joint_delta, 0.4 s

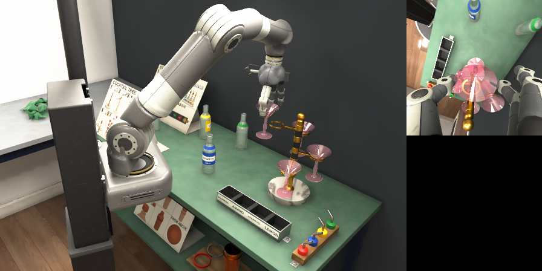R joints 28 36 61 88 -58 91 -33, 607 132 351, -2 -1 -100, 73 68 -2, 71, tips 0 -50 176, 30 95 176, 0 44 178, -30 95 176. Torso joints 832. Base. Camera -97 -917 879, 34 81 -47, 93 -37 3

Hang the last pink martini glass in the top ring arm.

R514492500509504498491485t500509499i500500499m500486498r500500500 B500500500
